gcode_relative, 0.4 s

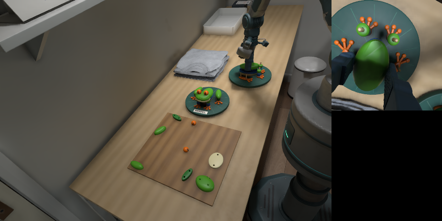R 353 -385 77, 1 9 -100, 8 99 9, 57. Base. Camera 302 673 748, 38 -65 -66, -92 -35 -18

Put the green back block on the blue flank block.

G91 G1 X-0.3 Y-0.7 Z-5.9 A-0.1 B0.3 C0.0 S52.1
